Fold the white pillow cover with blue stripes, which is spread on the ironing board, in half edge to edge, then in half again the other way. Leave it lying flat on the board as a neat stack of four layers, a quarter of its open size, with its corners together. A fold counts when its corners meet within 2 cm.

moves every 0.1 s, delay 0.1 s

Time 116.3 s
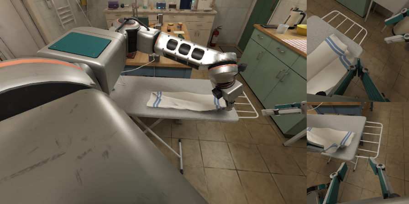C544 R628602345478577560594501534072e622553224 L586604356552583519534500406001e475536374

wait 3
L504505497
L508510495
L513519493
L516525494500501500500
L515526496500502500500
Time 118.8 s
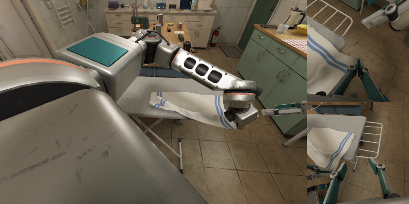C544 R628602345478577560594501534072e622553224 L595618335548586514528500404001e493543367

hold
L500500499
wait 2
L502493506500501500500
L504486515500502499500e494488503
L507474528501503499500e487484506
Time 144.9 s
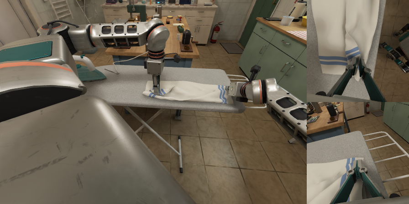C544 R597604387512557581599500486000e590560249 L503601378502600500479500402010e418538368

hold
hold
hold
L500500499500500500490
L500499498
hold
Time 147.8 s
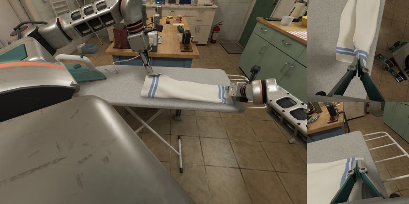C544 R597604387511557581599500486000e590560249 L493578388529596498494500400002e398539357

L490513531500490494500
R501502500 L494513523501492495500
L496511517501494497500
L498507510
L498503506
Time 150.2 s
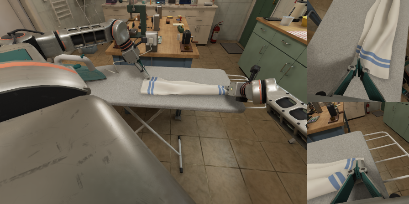C544 R597604387511557581599500486000e590560249 L488599409547588501503499400002e394542354

hold
hold
R501495500501499500500
R500487501502498500520
R497479503503498499500
R490475505504497499540
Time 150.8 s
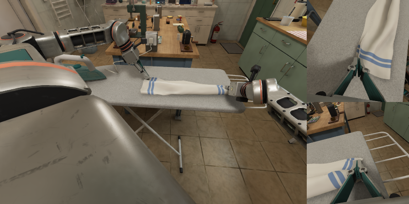C544 R597603387511556582599500487000e591560249 L488600409547588501503500400002e393542353

R478481507504496499540
R469491508502495500538
R469502508500496500500
R475510505e489496509
R485514501498499500500e493497505
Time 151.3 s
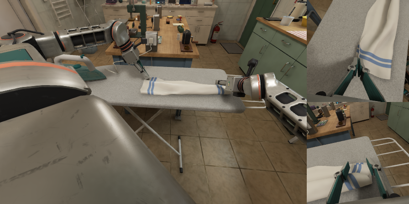C544 R589597389507553584600500492056e590558250 L488600409547588501503500400002e393542353

R492514496497500500500
R496511489495500501500
R497507481494500501500
R499503474493500501500
R499501469492500500500
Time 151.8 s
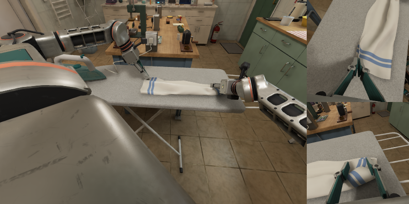C544 R585601387506557582600500493056e590557250 L488600409547588501503500400002e393542353

R499500467490500501500
R499500469489499501500
R499500477491499501500
hold
R500500495
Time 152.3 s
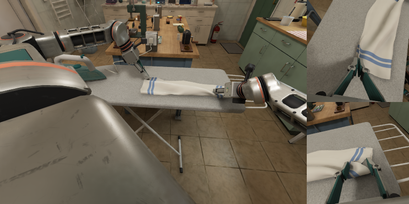C544 R585602376505566575600500493056e599552244 L488600409547588501503500400002e393542353

hold
hold
hold
hold
R505500498497501500504
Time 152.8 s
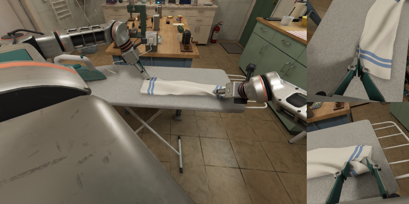C544 R585602374505568573600500493056e600552244 L488600409547588501503500400002e393542353

R511500496494502500500
R519500492491503501500
R522500489490503501500
R525500486490503501500
R524500483491503501500
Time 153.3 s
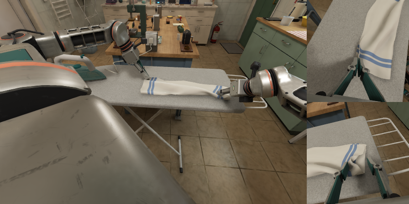C544 R590602372506574567600500490060e599549245 L488600409547588501503500400002e393542353

R521500480492504501500
R517500480493503501500
R510500485495502501500
R506500491
hold
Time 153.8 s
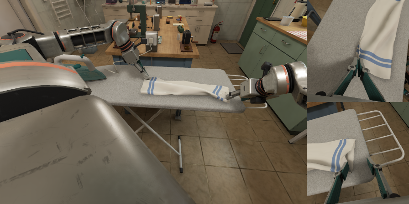C544 R597602365508580559599500487060e603545243 L488600409547588501503500400002e393542353

hold
hold
R499492501501500499500
R497483503504498499510
R488474508508497499500
R478472515513495499518
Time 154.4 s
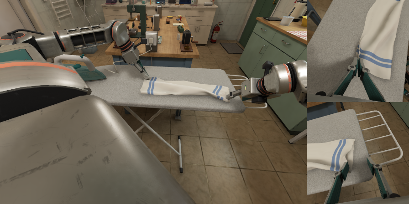C544 R597599365508579560599500487060e604543241 L488600409547588501503500400002e393542353

R464476524517494499500
R453483532519493499509
R446489536520493499500
R446492536519494499500
R460494526514496500500e484512511
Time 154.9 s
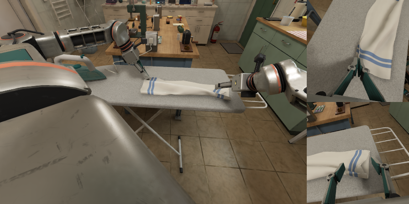C544 R582591375504564577600500495086e600548244 L488600409547588501503500400002e393542353

Re491499507
R492499506504499500504e498489503
R486502508504498500500e493493506
R470506517506497499500
R457509523506497500500
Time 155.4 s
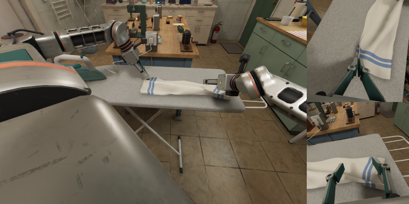C544 R572590381501555584600500499090e596547247 L488600409547588501503500400002e393542353

R454514524
R466518518502498500500
R480524510
R493525502499499499500
R498524495497500500500
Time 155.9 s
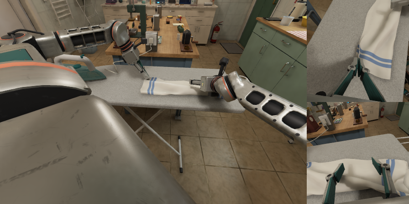C544 R559595389498551586600500502090e586553253 L488600409547588501503500400002e394542353

R499516488493500500500 L500500500
R498510479489500500500
R498504472485500500500
R498502468482500500500
R497500467482500500500
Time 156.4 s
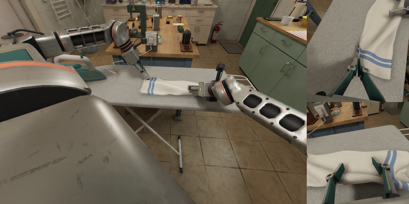C544 R558602384499559581600500502090e587552252 L488600409547588501503500400002e393542353

R497499468482500500500
R498499472484500500500
R499499477486500500500
R499500484490500500500
hold
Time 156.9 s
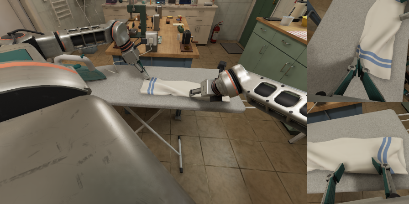C544 R557602371499576564600500501090e590542252 L488600409547588501503500400002e393542353

hold
R500500499
hold
hold
hold
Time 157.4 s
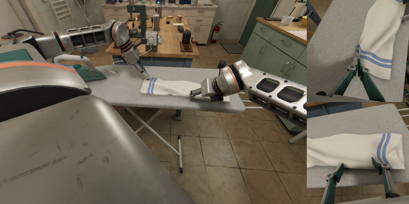C544 R557602370499579562600500502090e590542252 L488600409547588501503500400002e393542353

hold
L500501501
L499502502500500500518
L499502505
L499502507500500500528
L500502510
L500502512500500500514
L500500512
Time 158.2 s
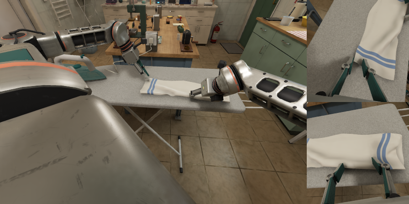C544 R557602370499579562600500502090e590542252 L488601411547588501503500400030e394542354

L500495512500500500508
L500485507
L502475501500500500516
L510469492
L519467484
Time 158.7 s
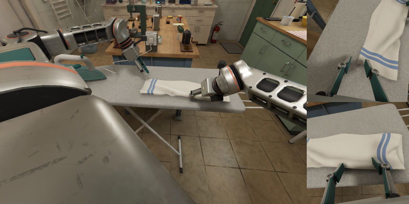C544 R557602370499579562600500502090e590542252 L488597415547588501503500400053e396541356

L518477485
L512487490
hold
hold
hold
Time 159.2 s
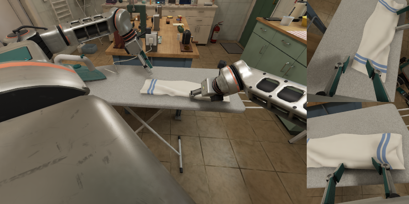C544 R557602370499579562600500502090e590542252 L493589410547588501503500400056e398540357

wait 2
R500495500 L501501499500496500500
R500489499501500500493 L503501498500491500500
R501480499502501500500e505493497 L504502496500485500500
R503475498503502500488e508491495 L505503495500481500500
R510472496504503499500e513489491 L506504494500478500500
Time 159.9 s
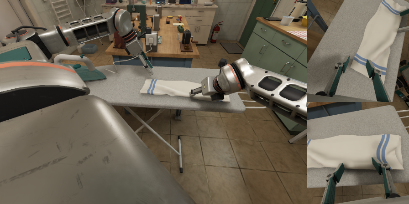C544 R557599369499578562600500501087e590540251 L494589410547588505511500401056e397540356

R519473492505505499494 L506504495500477500500
R528477488506506500500 L507504495500477500500
R534482485507507500494 L506505494500477500500
R538489485506508500500 L507506494500477500500
R540495485506508500494 L506508494500476500500
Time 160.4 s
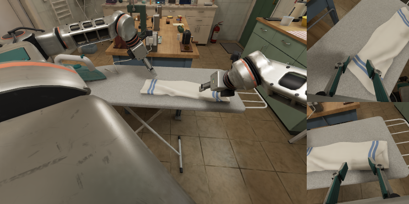C544 R565589366504574568600500495066e598536246 L496591408543588518540500408056e395541355

R540501486505508500500 L507510494500477500500
R539506486504507500496 L507513493500477500500
R535508488503506499500 L507516492500477500500
R530508490503505499500 L506518493500477500500
R522507493 L505516494500479500500
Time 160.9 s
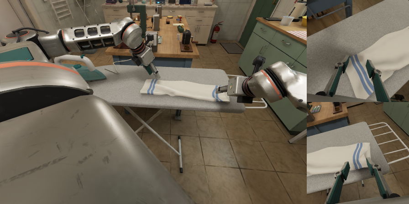C544 R581590360512568572599500484056e610538236 L499596405534589532569500428056e398541357

R517506495502503500500 L504515495500483500500
R510504497 L503514496500489500500
L502515497
L500513499
L500511499
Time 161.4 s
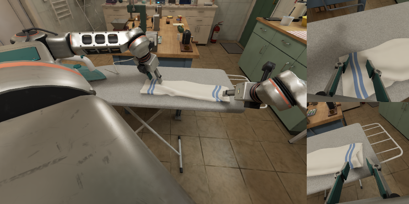C544 R587591359514567573598500481056e612540234 L500601403527589538581500442056e401541359

L501506498
L503503495
L504502492500500500500
L504502490
L503499491
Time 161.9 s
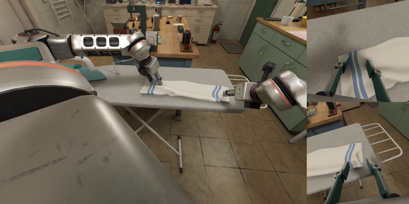C544 R587591359514567573598500481056e612540234 L501604402527588538582500442056e401542359

L502496494
L502494494
L503493491
L506494480
L509496469
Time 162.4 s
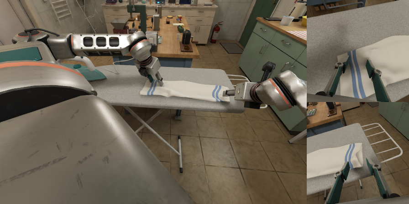C544 R587591359514567573598500481056e612540234 L502602399527588538582500442056e401541359

L512498460498500501500
L513500455497500502500
L514500454496500503500
L513499456495500504500
L511492466
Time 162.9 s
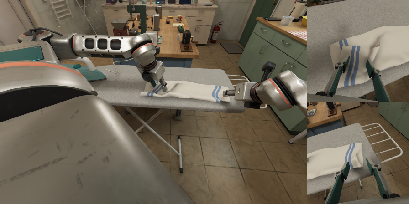C544 R587591359514567573598500481056e612540234 L506601385526590536582500442056e405542361

L510482478e515493509
L515467497501500499500
L521458510504500497500
L519465514
L513479509
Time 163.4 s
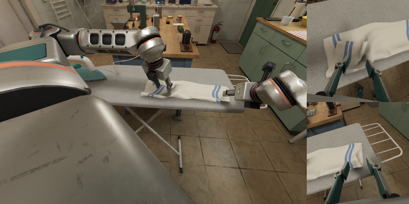C544 R587591359514567573598500481056e612540234 L512593377525590535582500443056e412539365

R500500500 L505492504
hold
hold
hold
hold
L496502509500499500488
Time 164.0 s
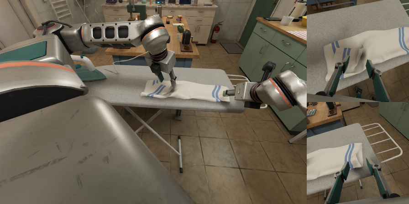C544 R587591359514567573598500481056e612540234 L515588379526589537582500443056e415538366

L492505518501497499472
L486509529501495499500
L483513536501493499467
L482519538501493499500
L484525536501493500500
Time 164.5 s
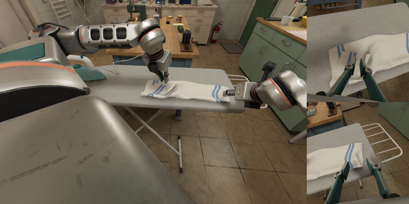C544 R587591359514567573598500481056e612539234 L511590388525589539585500447011e411539365

L487527528501495500500
L491525521501496500500
L495522512
L498520506
L500516502
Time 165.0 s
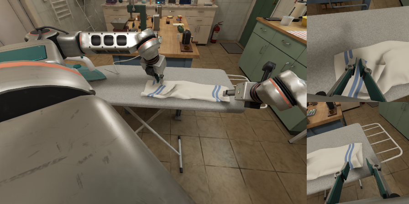C544 R587591359514567573598500481056e612540234 L507600398522589541588500452011e408541363

L500512500
L498507502500498500500
L496503504500495500500
L493502508500491500500
L491502511500488500500
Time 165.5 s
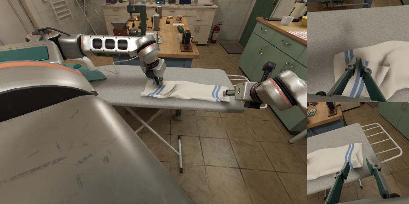C544 R587591359514567573598500481056e612540234 L506604399521588542589500455011e408542363

L488502514500485500500
L485502515500483500500
L483502515500482500500
L483502515500482501500
L484502512500484501500
